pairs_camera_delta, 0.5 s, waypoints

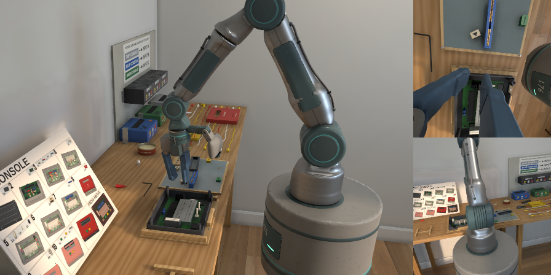R -73 131 1332, 8 92 39, 94 6 -33, 27. Base. Camera 660, 4 -94 -35

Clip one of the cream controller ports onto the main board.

position x=-8 y=-31 z=+63 rotation rx=+6.4 ry=+32.0 rz=-5.1
